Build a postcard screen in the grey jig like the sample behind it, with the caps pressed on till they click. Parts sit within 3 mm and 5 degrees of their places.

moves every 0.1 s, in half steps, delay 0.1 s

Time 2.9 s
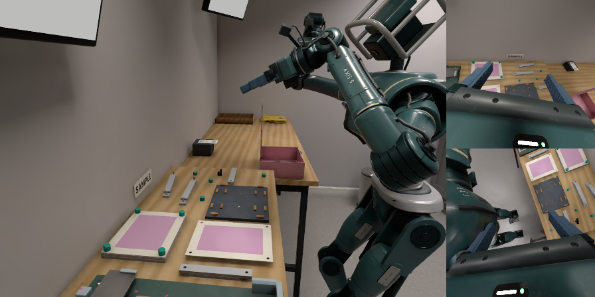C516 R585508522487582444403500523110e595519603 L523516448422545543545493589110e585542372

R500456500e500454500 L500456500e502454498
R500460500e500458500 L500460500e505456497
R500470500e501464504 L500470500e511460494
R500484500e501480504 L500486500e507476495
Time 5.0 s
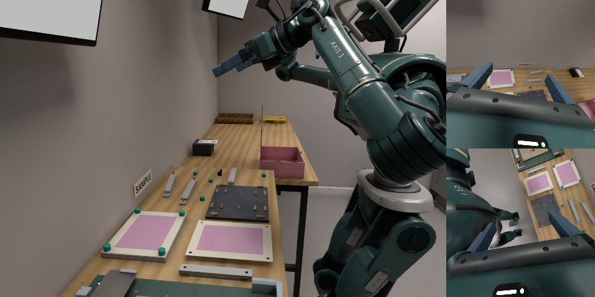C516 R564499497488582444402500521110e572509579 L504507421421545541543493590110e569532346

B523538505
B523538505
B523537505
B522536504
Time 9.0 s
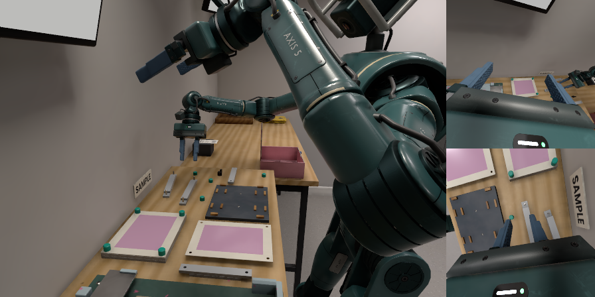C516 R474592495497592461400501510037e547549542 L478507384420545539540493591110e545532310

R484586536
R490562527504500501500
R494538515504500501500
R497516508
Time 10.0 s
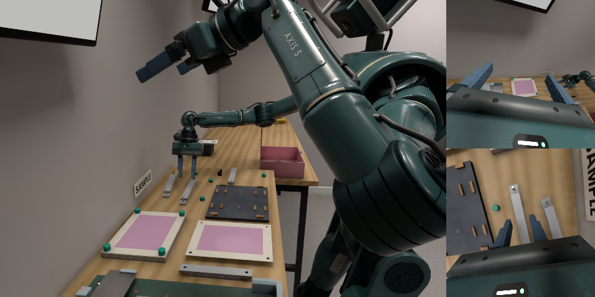C516 R472607501497593464400500509037e546553540 L478507384420545539540493591110e545532310

R503530496
R505554495500498498500
R503566494
R503558496
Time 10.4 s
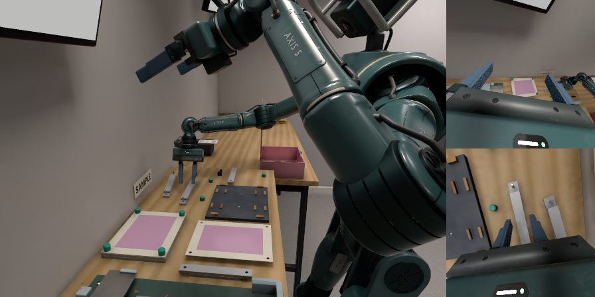C516 R472616500498593464400501508037e546556537 L478507384420545539540493591110e545532310

R502540498
R500518500
R500508500
hold
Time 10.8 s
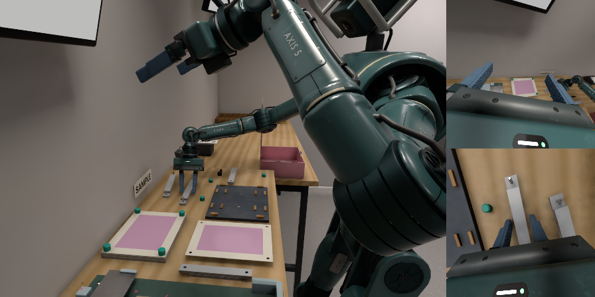C516 R473622500498593464400501508037e546558536 L478507384420545539540493591110e545532310

R500500500500500500475
hold
hold
hold
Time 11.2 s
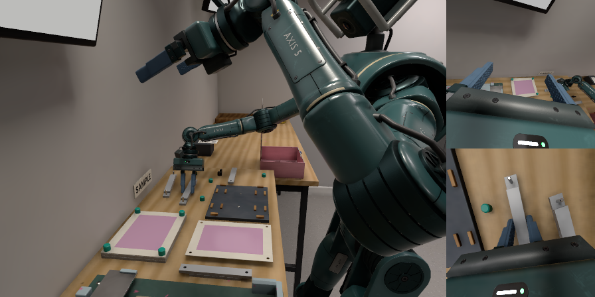C516 R473622500498593464400501508024e546558536 L478507384420545539540493591110e545532310

hold
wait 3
R500486500
R500470498
R503442496
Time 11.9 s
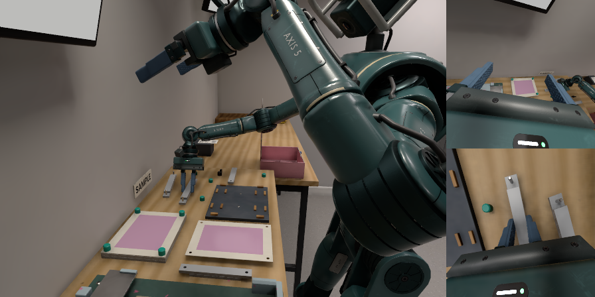C516 R472619500498593464400501508024e547557537 L478507384420545539540493591110e545532310

R509422491500500502500
R534426475499500506500
R564448456500502510500
R584474445500502512500
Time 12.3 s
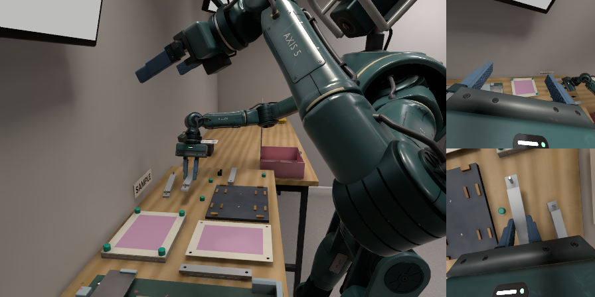C516 R479605495493593465400496509024e552554545 L478507384420545539540493591110e545532310

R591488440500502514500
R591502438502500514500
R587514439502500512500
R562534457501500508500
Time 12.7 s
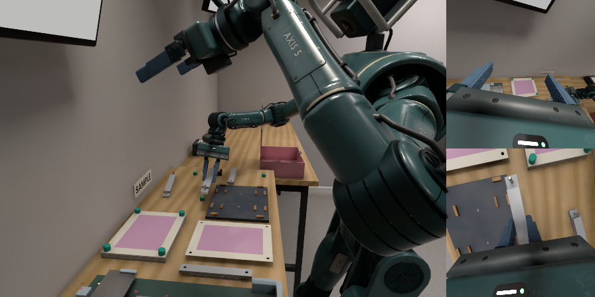C516 R498604483482593466402485510024e564556552 L478507384420545539540493591110e545532310

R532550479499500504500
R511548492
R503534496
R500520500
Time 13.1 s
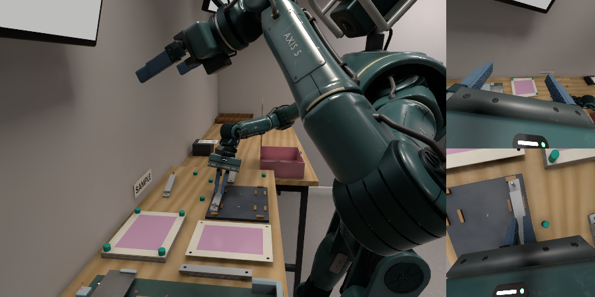C516 R502613480481592466402483510012e567559551 L478507384420545539540493591110e545532310

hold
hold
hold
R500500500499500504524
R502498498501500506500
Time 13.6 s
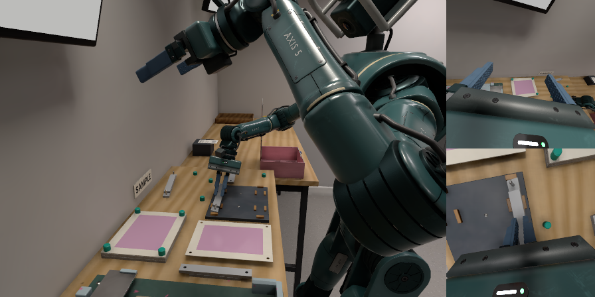C516 R502614480480592466402483510012e568559551 L478507384420545539540493591110e545532310

R502498498503500509500
R503498496501500506500
R502500498499500504500
hold
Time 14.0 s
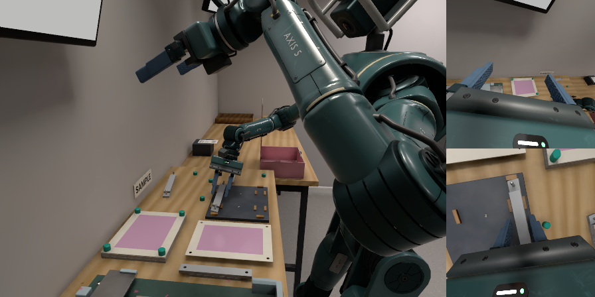C516 R502613479476591466403478510036e569559552 L478507384420545539540493591110e545532310

R498508502
R496514501
R496518501502500500500
R496518501
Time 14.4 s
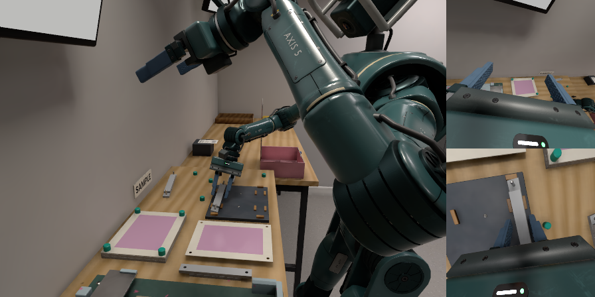C516 R502616480475591466403478511036e569560551 L478507384420545539540493591110e545532310

hold
R498504500
hold
R498502500500500500476
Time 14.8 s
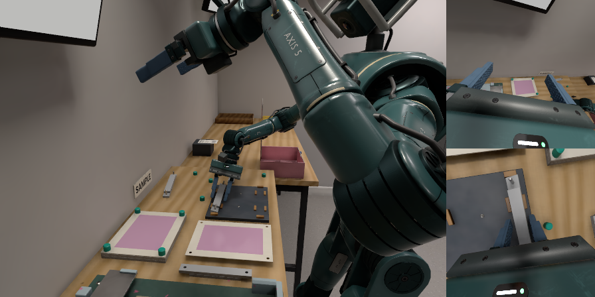C516 R502617480475591467403477510036e569561551 L478507384420545539540493591110e545532310

hold
hold
hold
hold
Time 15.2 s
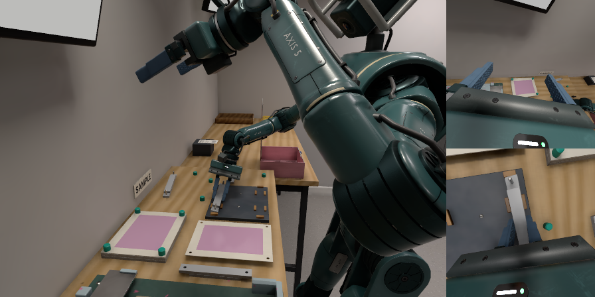C516 R501618480475591467403477510024e569561551 L478507384420545539540493591110e545532310

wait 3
R502494500498502498500
R504490501497502495500
R504492501497500493500
R504498499500500490500
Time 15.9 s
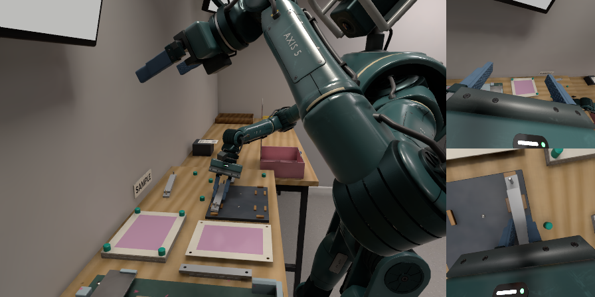C516 R502616480478591466403480511024e569560551 L478507384420545539540493591110e545532310

R502502498499502484500
R500502500498502475500
R500504500496502475500
R498506500497502479500
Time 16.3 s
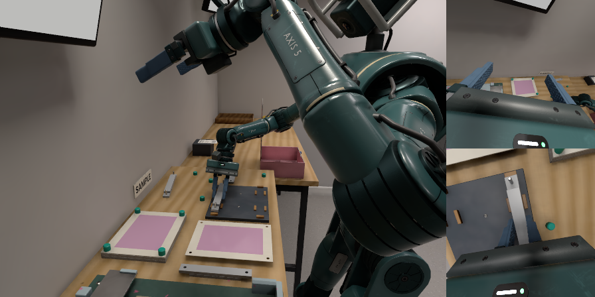C516 R502617480491593464401495511024e564561549 L478507384420545539540493591110e545532310

hold
R500504500
R500502502500500500500
R500502502
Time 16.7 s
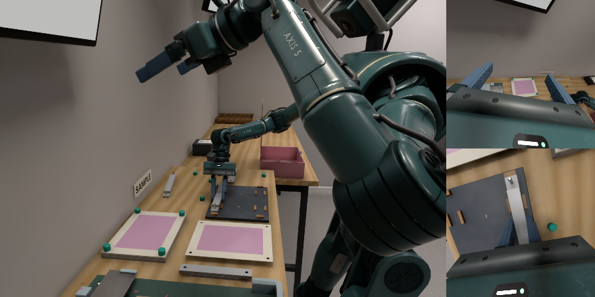C516 R502618480496593464401500511024e563561547 L478507384420545539540493591110e545532310

hold
hold
R500500500500500500513
hold
hold
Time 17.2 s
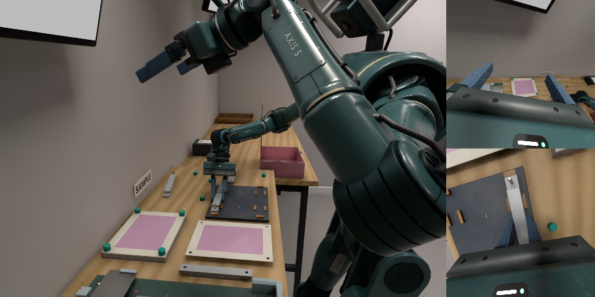C516 R502618480496593464401500511032e563561547 L478507384420545539540493591110e545532310

hold
R500494500
R500482500
R500462500
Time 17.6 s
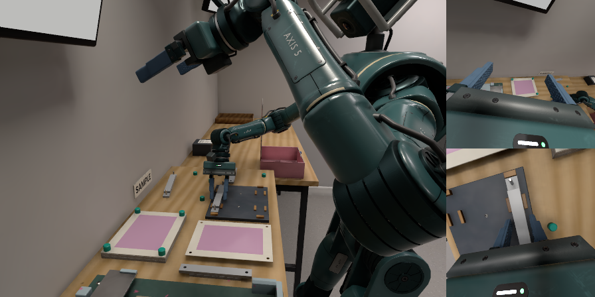C516 R502616480496593464401500511037e563560548 L478507384420545539540493591110e545532310

R498440500
R484432514502498500540
R458440536504496501540
R437462553504492501540
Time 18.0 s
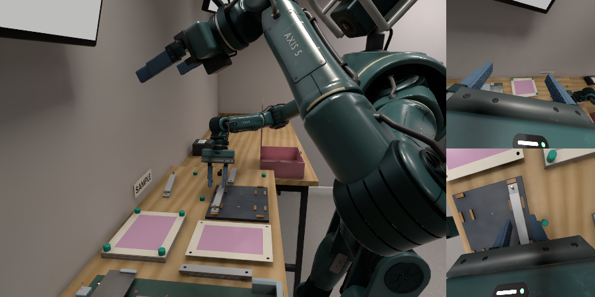C516 R498604483496594465401499510047e560555549 L478507383420545539540493591110e545532310

R423482563506490501540
R420494568508490503540
R420500570508492503535
R422506573508492503500
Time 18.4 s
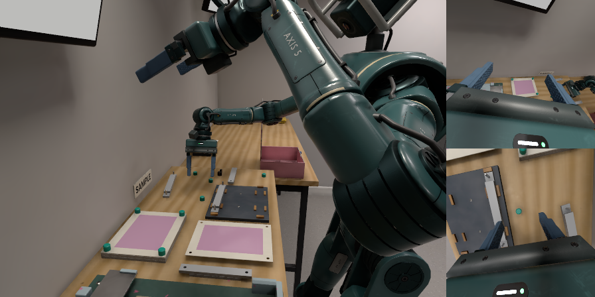C516 R481602497498595469400499503083e552552545 L478507384420545539540493591110e545532310

R420512572507492505500
R424516567507492505500
R434518560507494505500
R446516548508496503500
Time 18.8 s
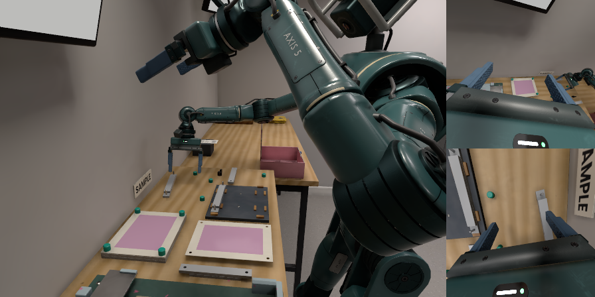C516 R466605510497596473400496497100e542548538 L478507384420545539540493591110e545532310

R464512533506496503500
R481506517
R492504509
hold
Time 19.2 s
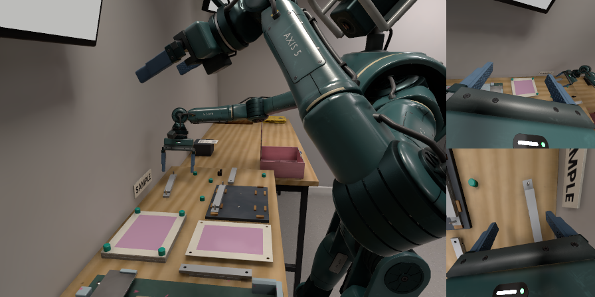C516 R461606515497597475400496495100e538547534 L478507384420545539540493591110e545532310

hold
hold
R500514500
R500530502502500500500
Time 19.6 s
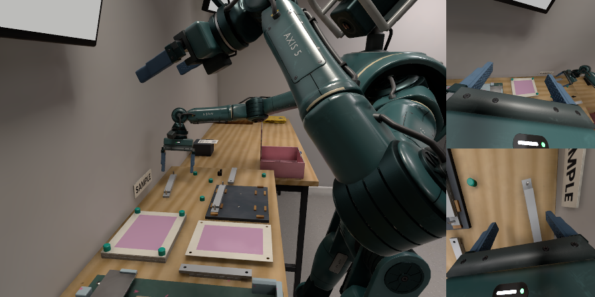C516 R461607515497597475400495495100e538547533 L478507384420545539540493591110e545532310

R500552502
R500566502
R500560500
R498538500
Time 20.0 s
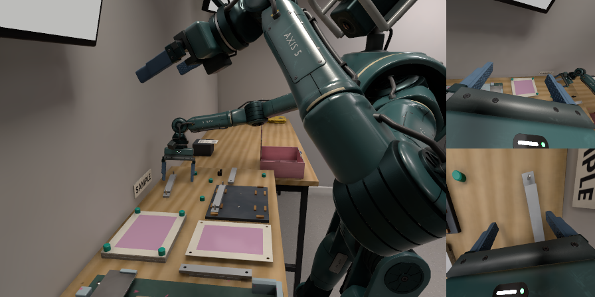C516 R461619515497597476400496495100e537551529 L478507384420545539540493591110e545532310

R500518500502500502500
R502508500502500500460
R502502502500500498460
R502500500501500496460
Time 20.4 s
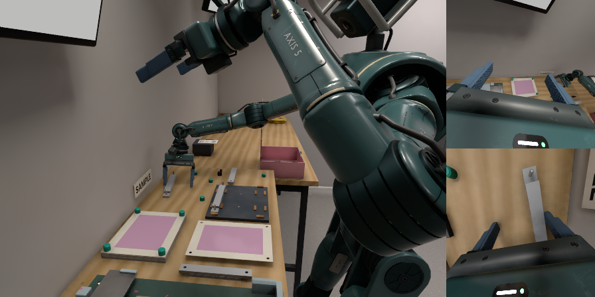C516 R461622515497597476400496495085e536551528 L478507384420545539540493591110e545532310

R506500499501500496460
R508502499499500494460
R508502501499500494461
R506502501501500494500
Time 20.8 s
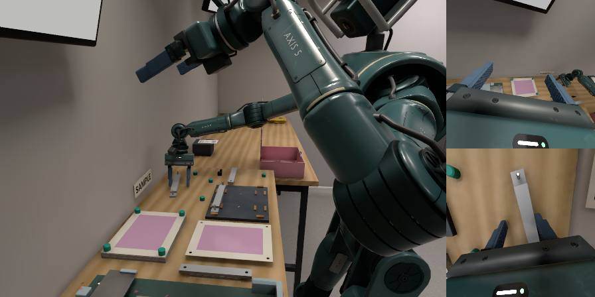C516 R462622515501597476400499495049e535551527 L478507384420545539540493591110e545532310

hold
hold
hold
R500500500500500500484
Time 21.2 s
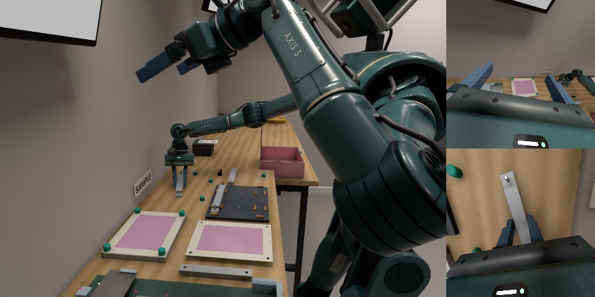C516 R463622515502597477400501495028e535551526 L478507384420545539540493591110e545532310

hold
hold
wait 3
R500486498
R500470498498502500500
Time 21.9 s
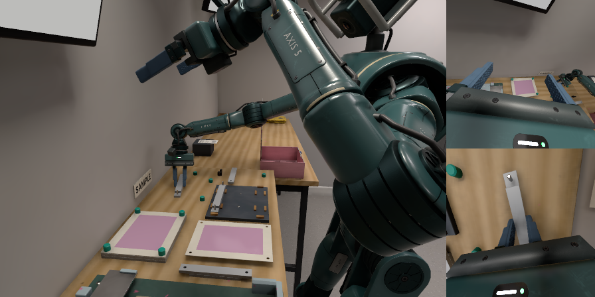C516 R463622515502597477400501495024e535551527 L478507384420545539540493591110e545532310

R503442496
R512422490
R534426475502500498500
R561442461505500497500
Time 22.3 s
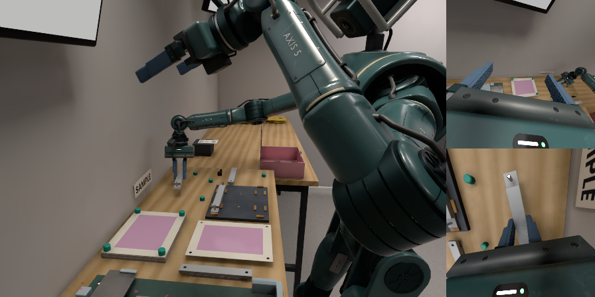C516 R464609514502597477400501496024e540548535 L478507384420545539540493591110e545532310

R581464450509502497500
R590480444509502497500
R597492441506502499500
R599496441506502503500
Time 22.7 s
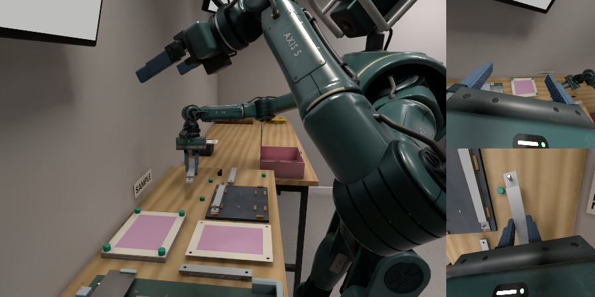C516 R481602504502598483400501497024e551549546 L478507384420545539540493591110e545532310

R600500445503504505500
R600502445501504506500
R600502447499506508500e551514524
R600504447499506508500
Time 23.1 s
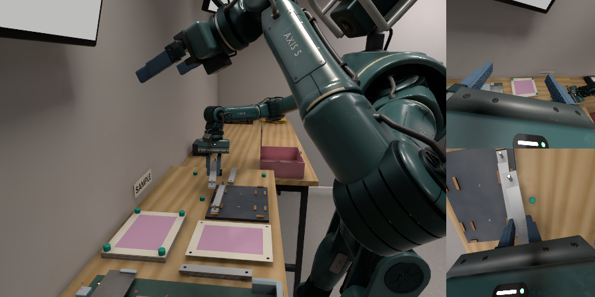C516 R502601492496599485400496500024e561551553 L478507384420545539540493591110e545532310

R601506449496506510500
R601506451494506511500
R602512456492506511500
R598518457491506509500
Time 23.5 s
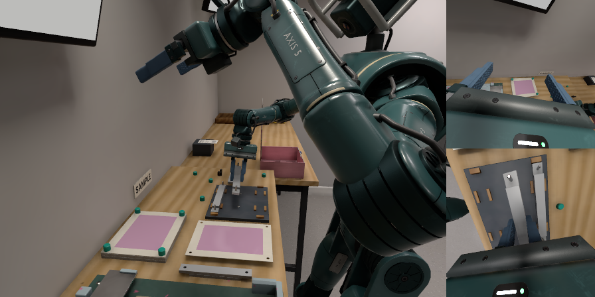C516 R523602482486598483401487506024e572552557 L478507384420545539540493591110e545531310

R578534466491504507500
R552550478493502505500
R526550488
R511538498
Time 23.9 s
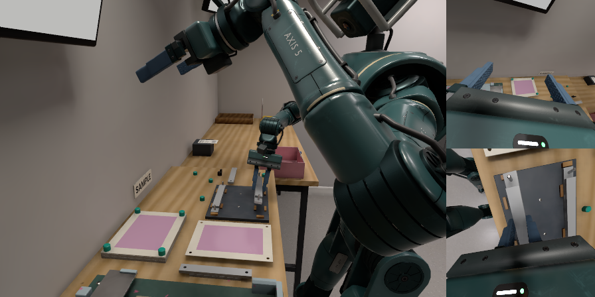C516 R537610476481595477402483510024e580556557 L478507384420545539540493591110e545531310

R500522500
hold
R500502500
hold
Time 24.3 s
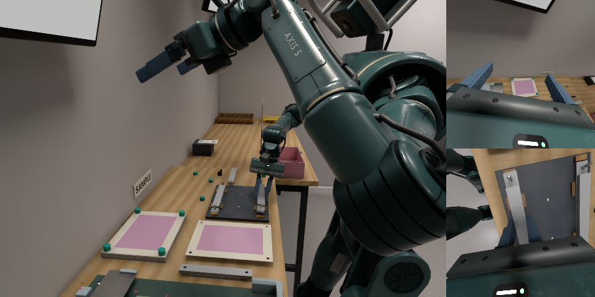C516 R538614476481596477402483510024e580557557 L478507384420545539540493591110e545531310

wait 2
R498506500500500502500
R498510502
R500512502
R500512500
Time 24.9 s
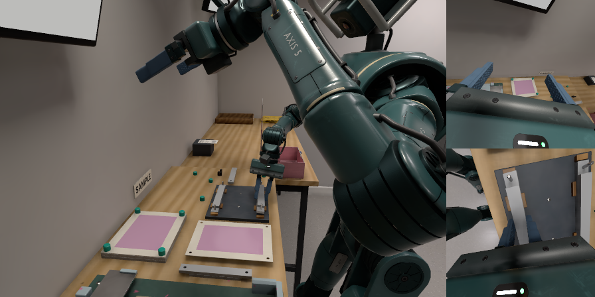C516 R537615476480595477402482510024e581557557 L478507384420545539540493591110e545531310

R502508498
R504502499500502498500
R504502501498502489500
R502504500497500479500
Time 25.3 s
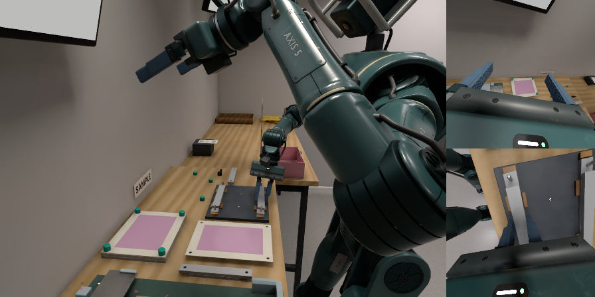C516 R538617476481595477402483510024e581558557 L478507384420545539540493591110e545531310

R500506500498500475500
R498504500497502479500
R498504500498502489500
R498504500
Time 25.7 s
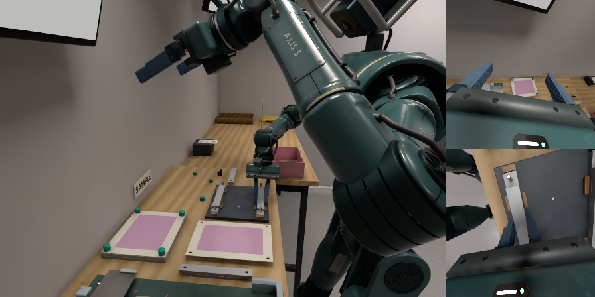C516 R538618476496597476401499511024e577558555 L478507384420545539540493591110e545531310

hold
hold
R500504500498500500513
hold
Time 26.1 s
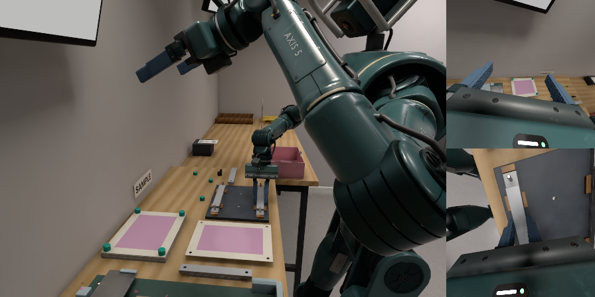C516 R538618476497597475401500511027e577558555 L478507384420545539540493591110e545531310

hold
hold
R498498500
R498488500
R498472500
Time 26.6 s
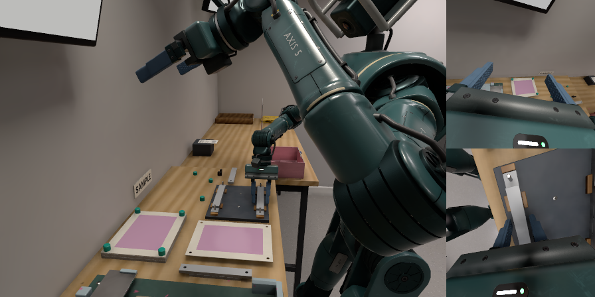C516 R537618476497597475401500511037e577558555 L478507384420545539540493591110e545531310

R495448503500502500500
R487430506500506500500
R460434520500516500500
R434448534498528500500
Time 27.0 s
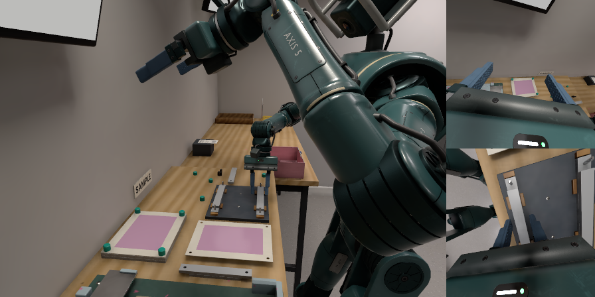C516 R535607477496597475401499514037e575554557 L478507384420545539540493591110e545531310

R420466546498536500500
R419480548498536500500
R424488547498536500500
R430488546498538502500
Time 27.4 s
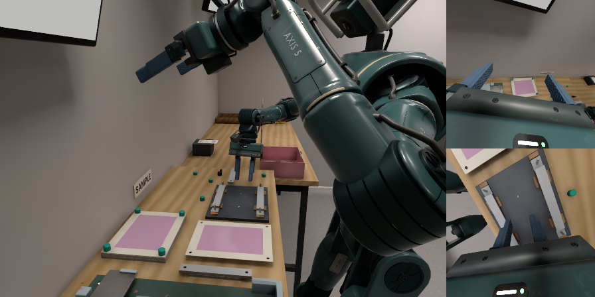C516 R519600487490597476408500538037e573551558 L478507384420545539540493591110e545531310

R440488545497538504500
R446490546497538504500
R454492545498538502500
R459492544498538502500
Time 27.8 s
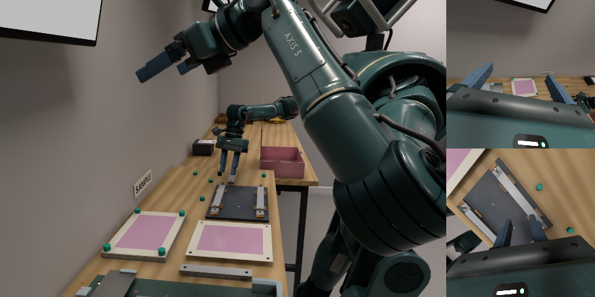C516 R507598496483596477422501562037e573549559 L478507384420545539540493591110e545531310

R464494545499538504500
R473496544499536504500
R481498542499536504500
R487498541499538504500
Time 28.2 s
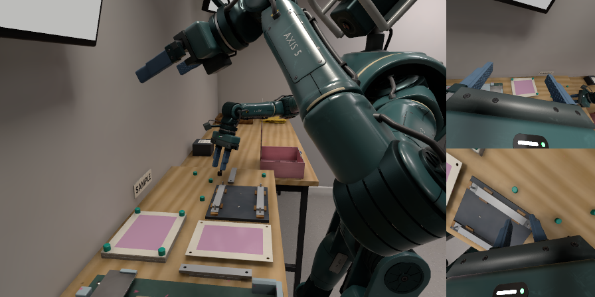C516 R500597505475595482441500581037e575548560 L478507384420545539540493591110e545531310

R494500539500538502500
R502502541500536502500
R506504537498534502500
R509502532499530504500
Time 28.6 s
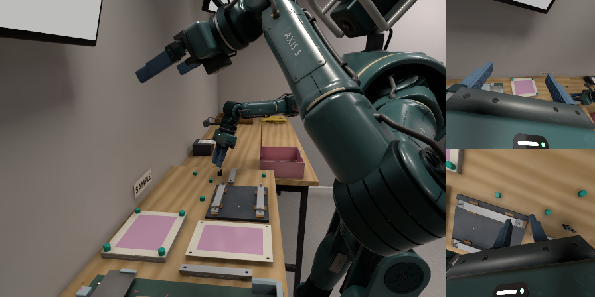C516 R499597514470595489465500594037e580546562 L478507384420545539540493591110e545531310

R507502521500522502500
R504502515500514500500
R501502508500506500500
R500500502
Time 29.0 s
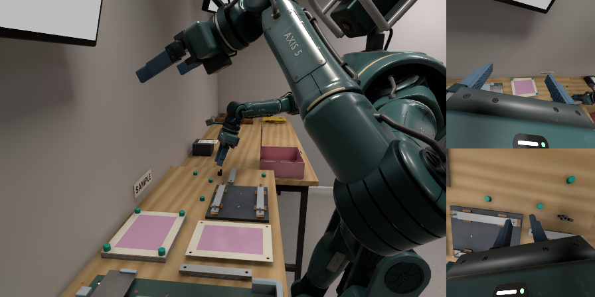C516 R500598518467594493479500598037e582545563 L478507384420545539540493591110e545531310

hold
hold
B499500500
B492496500
B479490500
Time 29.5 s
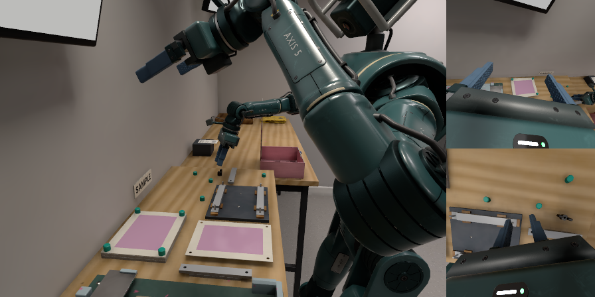C516 R500598518467594493479500598037e583545563 L478507384420545539540493591110e546531310

B465483500
B455478500
B451475500
B452476500
